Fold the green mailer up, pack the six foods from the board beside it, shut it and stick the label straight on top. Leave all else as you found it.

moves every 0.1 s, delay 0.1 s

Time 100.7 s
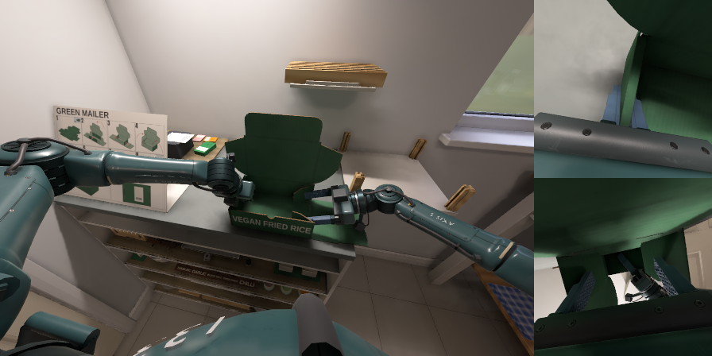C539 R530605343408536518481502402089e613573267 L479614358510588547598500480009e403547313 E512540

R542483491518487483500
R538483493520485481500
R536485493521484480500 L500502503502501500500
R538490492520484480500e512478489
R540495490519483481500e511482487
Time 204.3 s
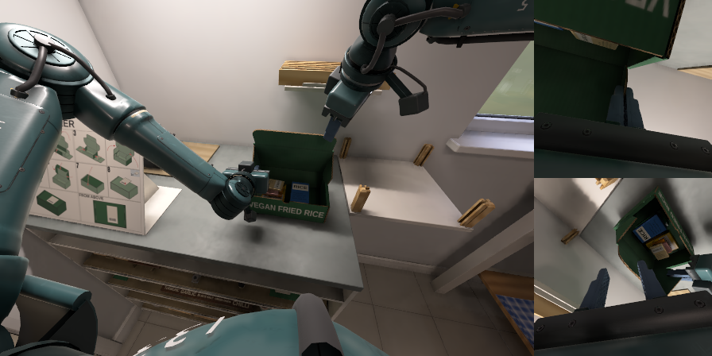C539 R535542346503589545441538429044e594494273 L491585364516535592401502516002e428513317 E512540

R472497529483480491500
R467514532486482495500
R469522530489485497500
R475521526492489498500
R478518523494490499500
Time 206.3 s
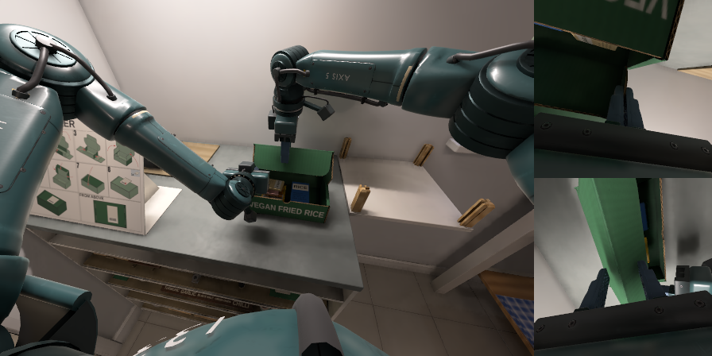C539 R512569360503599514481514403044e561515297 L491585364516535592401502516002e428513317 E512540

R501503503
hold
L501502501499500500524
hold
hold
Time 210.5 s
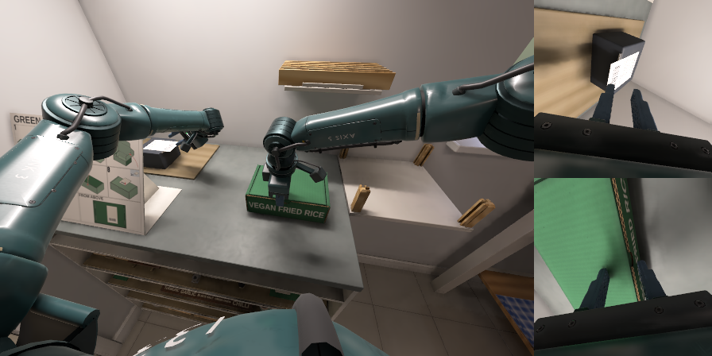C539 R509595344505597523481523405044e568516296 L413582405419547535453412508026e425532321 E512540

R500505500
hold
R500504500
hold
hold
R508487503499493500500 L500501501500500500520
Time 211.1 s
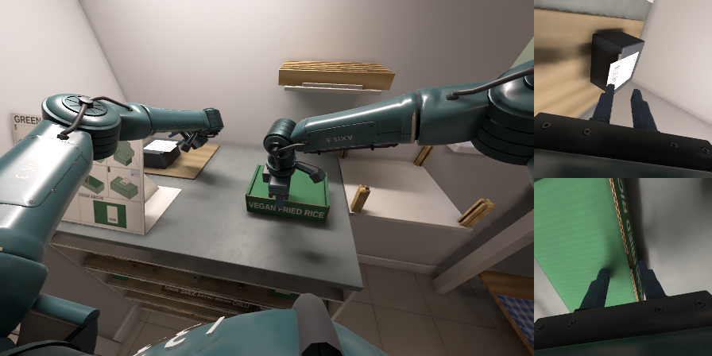C539 R509596344505598521481522404044e568517297 L413582405419547535453412508026e425533322 E512540

R516471507499485500500 L498503502
R525468511499478500500 L491513508
R530478513499472499500e529497491 L483524513500501500500
R533486515499469498500 L480524514
R534487515499468498500 L482515510
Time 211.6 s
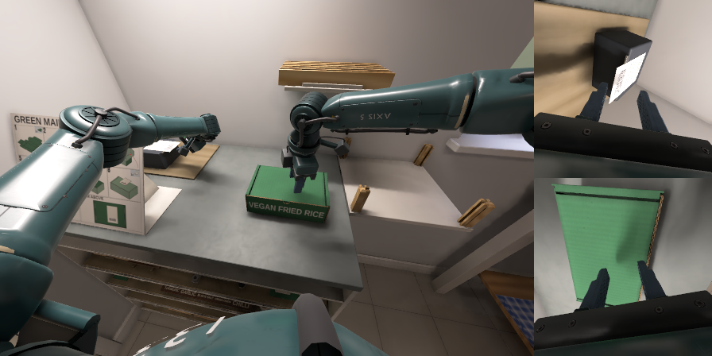C539 R521584349498598520517521404044e578515293 L408589409419547536453412508046e427537322 E512540

R533486513498469499500 L490505505
R534485513499469499500 L497501501
R533486513499469499500
R531488512499471499500
R520492508499481499500
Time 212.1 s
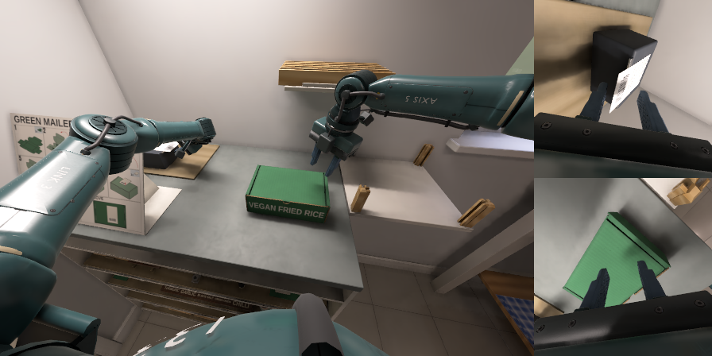C539 R539577356489598515567518428044e591519289 L405591410419547536453412508046e427541323 E512540

hold
hold
hold
R500500500501500500492 L500500500499500500460
L500500500499500500460
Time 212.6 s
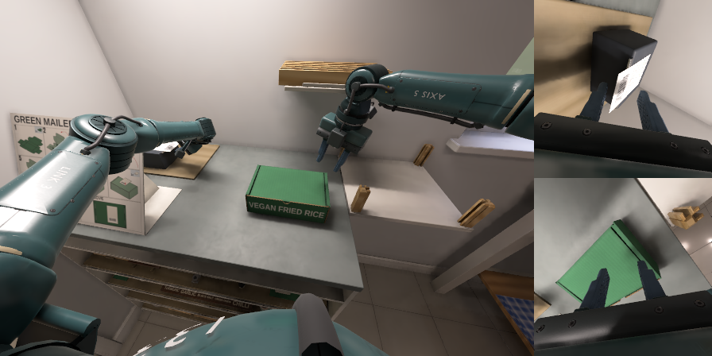C539 R542576357488598513575517436044e592520289 L405591410419547536453412508046e427541323 E512540

R500500500500500500500 L500500500500500500460
hold
L500500500
L500500500500500500464
hold
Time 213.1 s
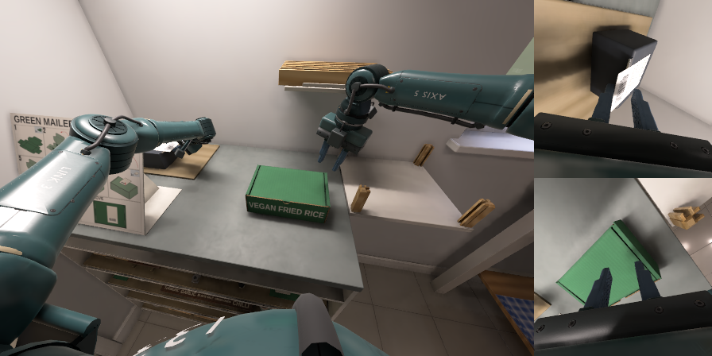C539 R542576357488598513575517436036e592520289 L405591410419547536453412509023e428541323 E512540

hold
hold
L501502500
L502504500
L502501500
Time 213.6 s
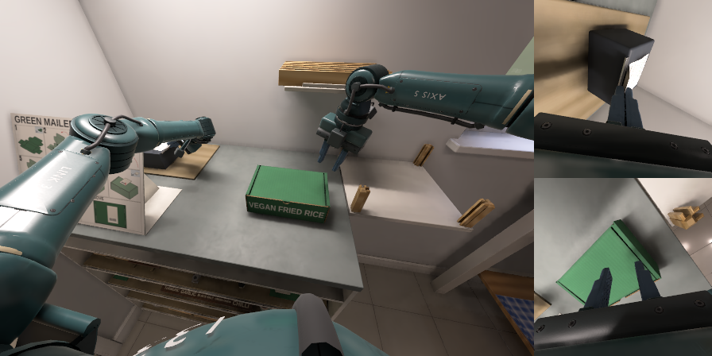C539 R542576357488598513575518436036e592520289 L404590411419546536454412508000e428541323 E512540

L501496500
L499491500500500499500
L496488500
L494489501500500501500
L494489501
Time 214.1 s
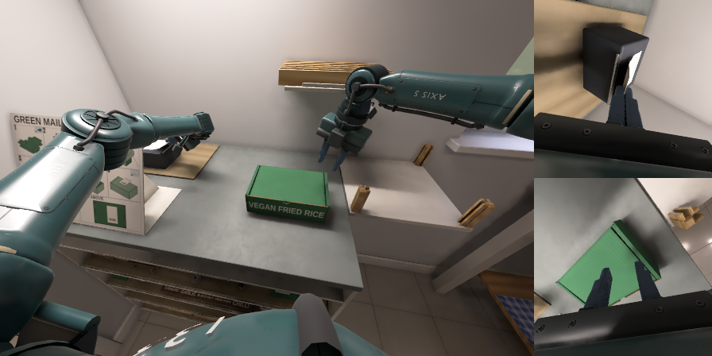C539 R542576357488598513575517436036e592520289 L404587411419547536453412509000e426538322 E512540

L496488501
L498485500
L499483500
L500481500
L500479500
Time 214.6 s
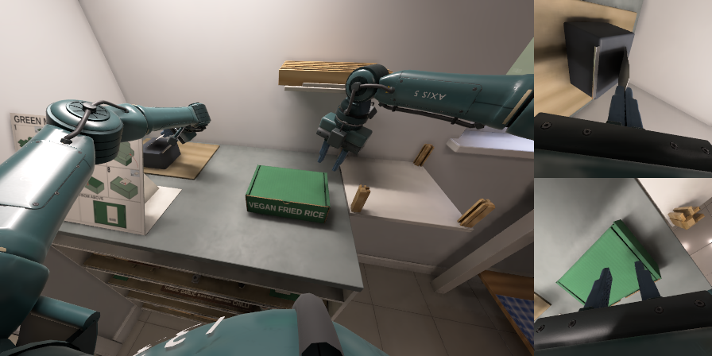C539 R542576357488598513575517436036e592520289 L402579411419546536454412509000e425535322 E512540

L500478500
L500486500
L500494500
hold
hold
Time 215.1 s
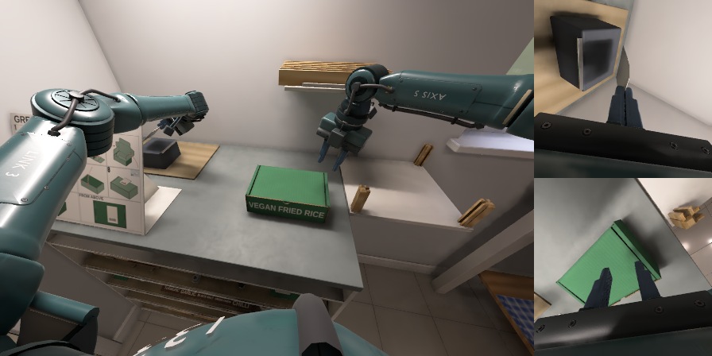C539 R542576357488598513575517436036e592520289 L402571411419546536454412509000e424531321 E512540

R498501501500498499500 L516501492501506500500
R495501502500496499500 L533502484501513501500
R493501503500496498500 L543501478501517501500
R493502504500495498500 L548502476501519500500
R493503504499494498500 L553503475500520500500
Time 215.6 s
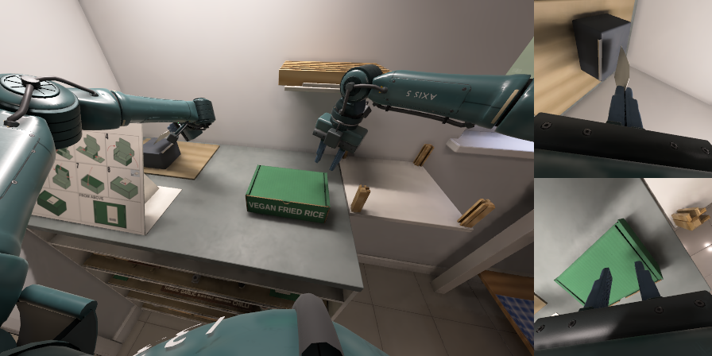C539 R540576358490599513579516440036e590520290 L416572404427545552457411516000e416525317 E512540

R493502504499494498500 L554503474500520500500
R493502504500495498500 L555502473501521500500e495489494
R493502504500495498500 L554502473501521501500e499489496
R493502504500494498500 L554502473501521501500e503492499
R493502504500494498500 L555503473501521500500
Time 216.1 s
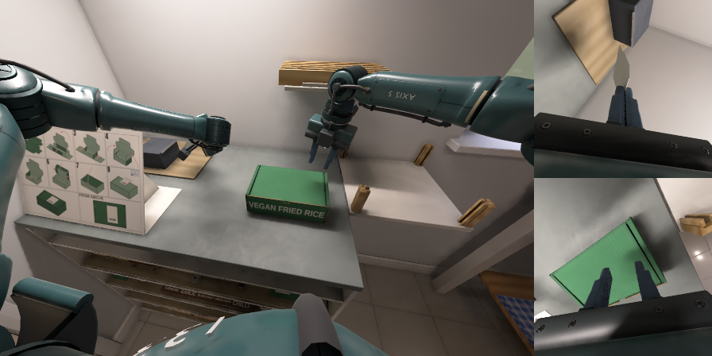C539 R536577360492599511585512449036e585521293 L445573390451543576467410530000e411519313 E512540

R493502504500495498500 L556503473500521500500
R493502504500495498500 L556502472500521501500
R493502504499494498500 L555502472501520501500e515496505
R493502504499494498500 L554502472501520500500e517495505
R493502504500494498500 L555502471501521500500e519496505
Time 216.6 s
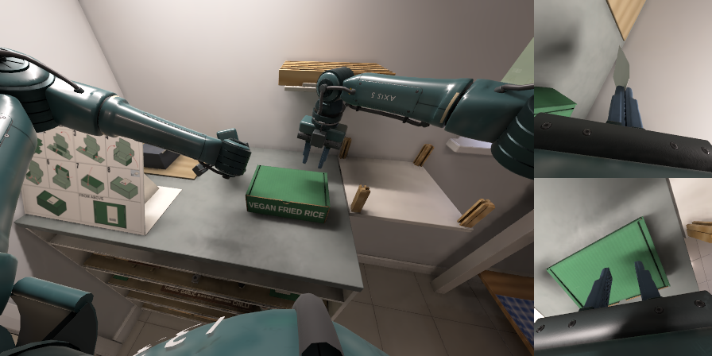C539 R532578362495599509591508458036e579522296 L475574374483542589481410539000e416517315 E512540

R493502504500495498500 L555502471501521501500e520497506
R493503504500494498500 L555502470501521501500e522498506
R493503504500494498500 L555502470500521501500e524499506
R493502504500495498500 L555504470500521501500e525500506
R493501504500495498500 L554505470501521500500e527502505
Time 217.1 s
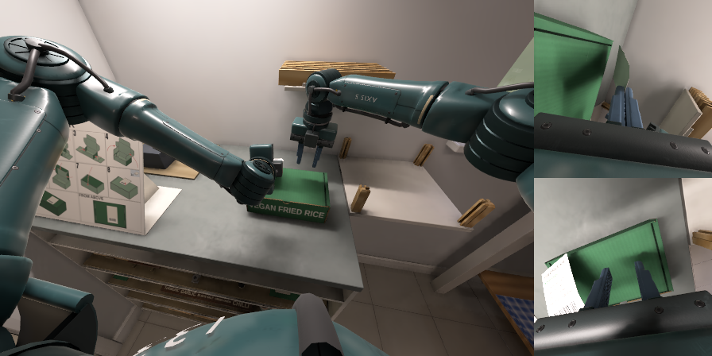C539 R528580364498600508595505468036e572524298 L504575358518541590499409542000e428515318 E512540

R493502504500494498500 L545513474502517500500
R493502504500494498500 L528526484503511500500e526515507
R492502504499494498500 L513533492504505499500e536501502
R492503504499495498500 L504528497504502499500e549480492
R494502503500496499500 L500516500504501499500e545475487
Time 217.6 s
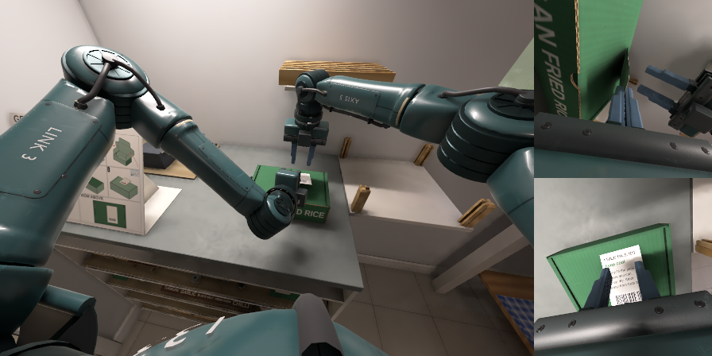C539 R525581367501600507598501478036e565525299 L521587348537536586507407536000e444518321 E512540

L499506501e525486491
R499500501500499499500 L499502501500499500500
hold
R500500500500500500500
R501504500
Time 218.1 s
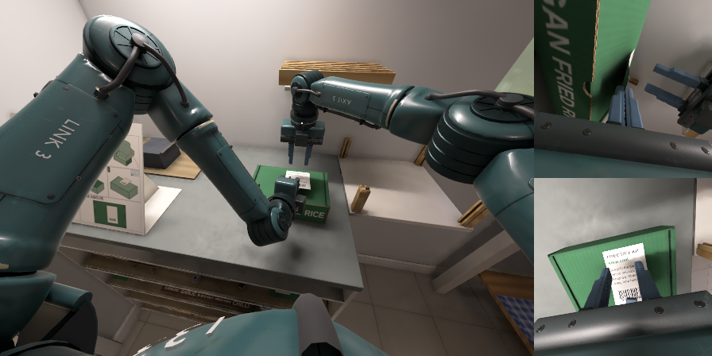C539 R523581367502600507598499482036e562526300 L521589349537533587506406533000e456511317 E512540

R502513501 L500501500
R502520501 L499502500
R501522501 L499503500
R501520500
R500517500 Le503498499
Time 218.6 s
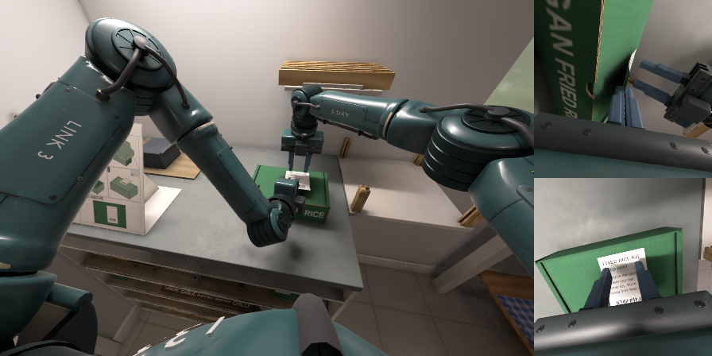C539 R524589368502600507598500481036e563530300 L520590349537534586506406534000e456512318 E512540

R500515500
R500514500
R500511500 L500501500
R500511500
hold
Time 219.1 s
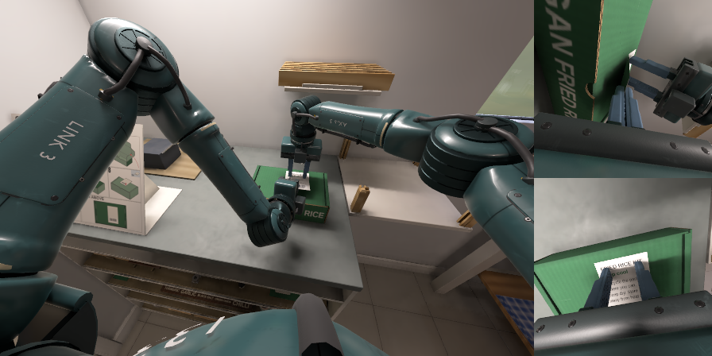C539 R524594368501600508598500481035e563533301 L521591349537533587506406533000e457512318 E512540

hold
L500500499499501500522
hold
L500500499500500500500
L500501499
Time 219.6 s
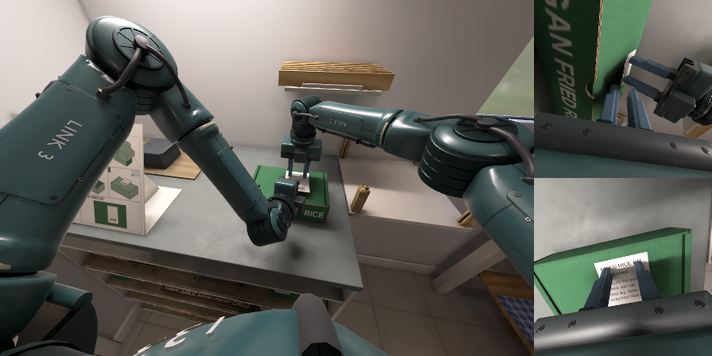C539 R524594368501600508598500481035e563533301 L521590349538534586507406534019e457512318 E512540

hold
hold
L499500499
L497498495
L495495490
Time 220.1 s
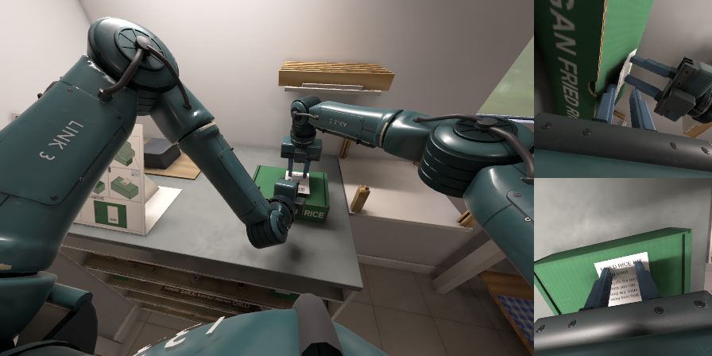C539 R524594368501600508598500481035e563533301 L520590348537533586507406534022e457512318 E512540

L494493487
L493490483
L491483479e496484493
L491483481e496482492
L495490491e497490495
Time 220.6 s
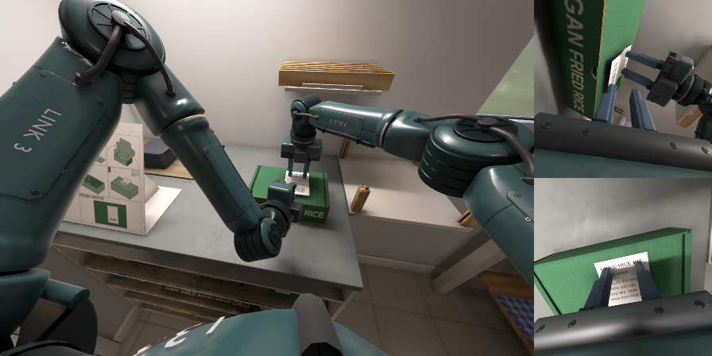C539 R524594368501600508598500481035e563533301 L516584338538533586507406533022e455507316 E512540

hold
hold
hold
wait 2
L500502502
hold
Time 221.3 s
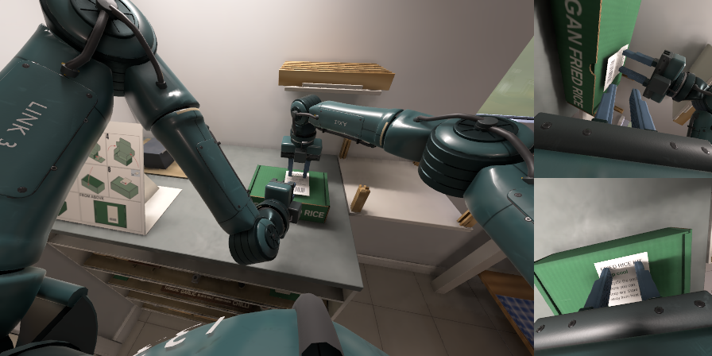C539 R524594368501600508598500481035e563533301 L515582337537533587506406533022e455505315 E512540

hold
hold
L478503506495496503500
R500509500 L455505511491492506500e463486495
R500504500 L444504513490490506500e449489495
R500498499 L445504513490490506500e436502496
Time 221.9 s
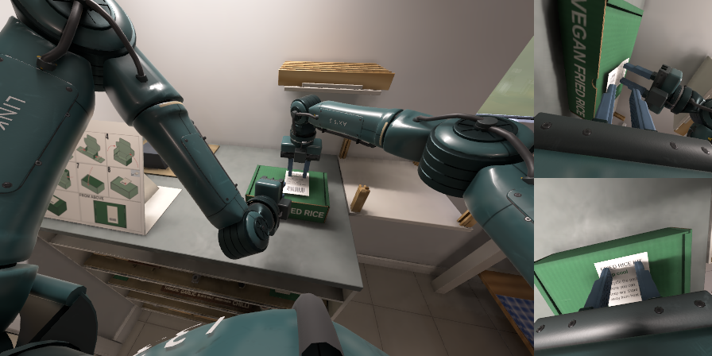C539 R524594368501600508598500481035e563533301 L506583339531540586508409540022e447502314 E512540

R498495491 L447502515489492506500e423512492
R496493482 L449499518489495505500e419518483
R496497478 L453495521490497504500e422520475
R497505480 L455494525489499503500e430525468
R499511488 L456493527489500503500e439529466
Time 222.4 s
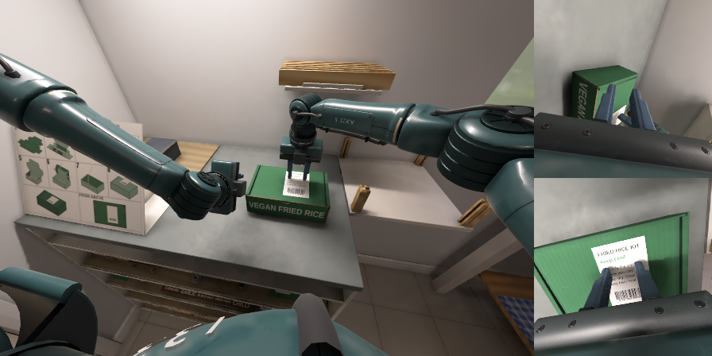C539 R523592362502600508598500481036e569529299 L478583348516559579511419558022e408508307 E512540

R500513496 L459493525490500502500e453528469
R500510499e499502501 L474496515494500501500e476518482
Re497501501
R500504499 L500501502
R500498498
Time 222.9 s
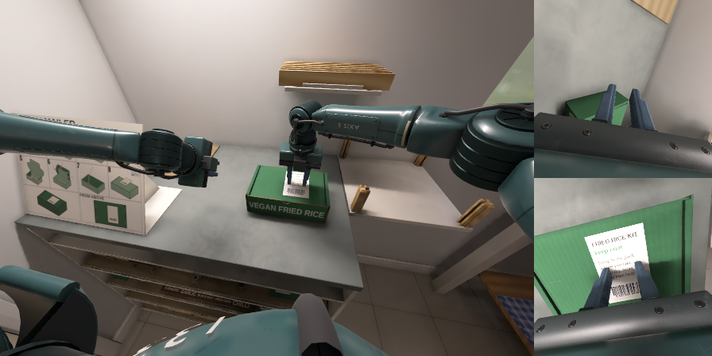C539 R522594359501600508598500481035e571528299 L462580358514570570513428568022e387518294 E512540

R498494489
R496492480 L500499500
R496497476
R496505478
R497511487
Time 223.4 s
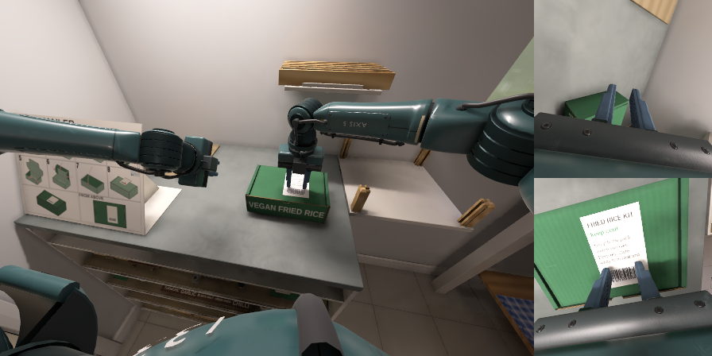C539 R521592352502600508598500481036e575525297 L462580358514569571513428568022e387518294 E512540

R499513496
R500510500
R500508500
R500500500
R500493500
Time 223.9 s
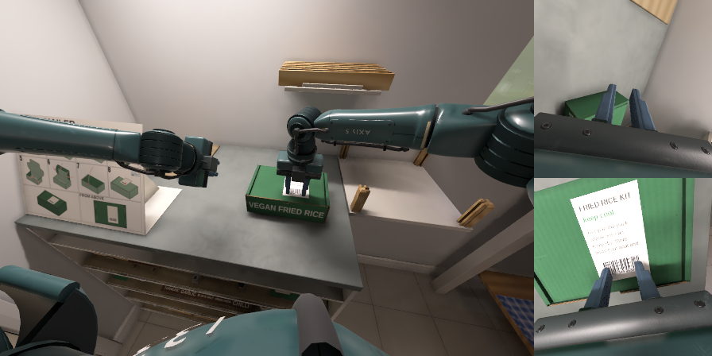C539 R520594349501600508598500481035e576526297 L462580358514569571513428568022e387518295 E512540

R500491500
hold
hold
hold
hold
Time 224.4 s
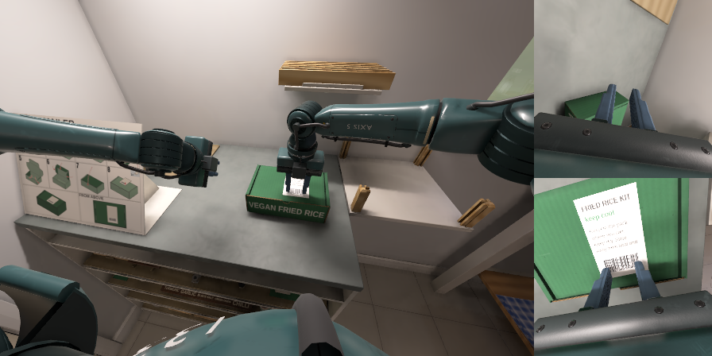C539 R520592348502600507598500481036e576524297 L462580358514569571513428568022e387518294 E512540

hold
L499500499
R500500500
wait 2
R505481502500501501500
R511463504501503502500
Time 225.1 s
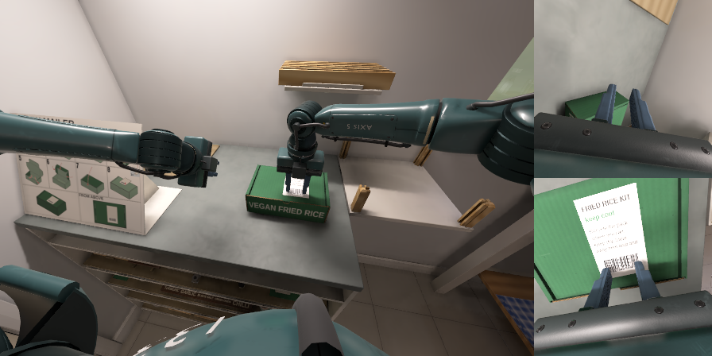C539 R520592348502600507598500481036e576524297 L462580357514569571513428568022e387518294 E512540

R524463500503507505500
R537474495504511507500e541485479
R544482493504513508500
R545484491504514508500
R544485491504514508500
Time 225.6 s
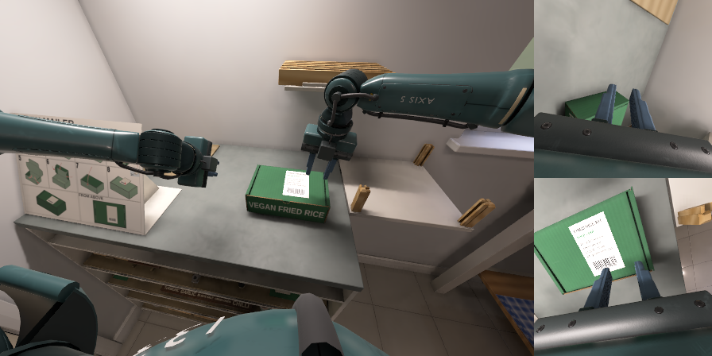C539 R535576347494599513594510467036e592517288 L462580357514569571513428568022e387518294 E512540

R542486492504513508500
R526492495502508505500
R509497498
L499501500
hold
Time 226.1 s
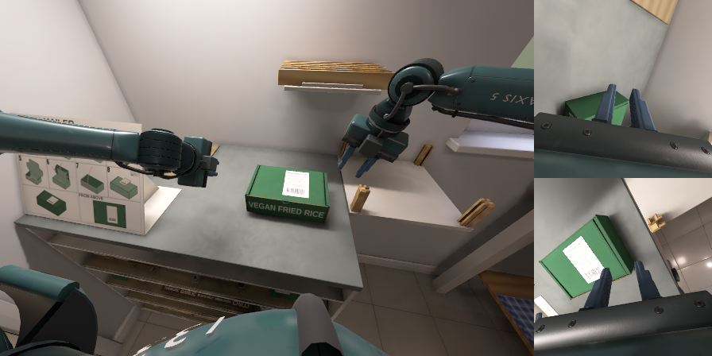C539 R551571344486597520585522452036e608517276 L462580357514569571513428568022e387518294 E512540

hold
hold
hold
hold
hold
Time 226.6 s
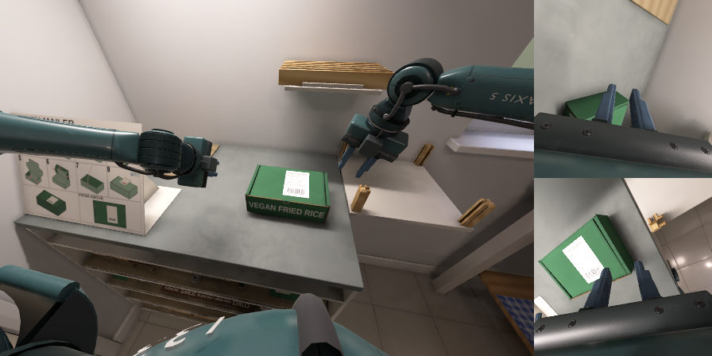C539 R551571344486597520585522452036e608517276 L462580357514569571513428568022e387518294 E512540

hold
hold
hold
hold
hold
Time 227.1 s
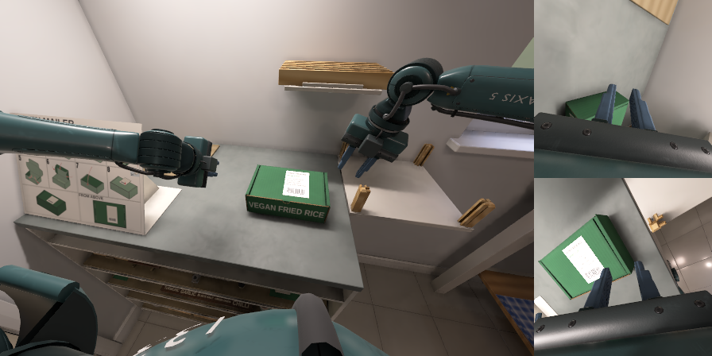C539 R551571344486597520585522452036e608517276 L462580357514569571513428568022e387518294 E512540

done
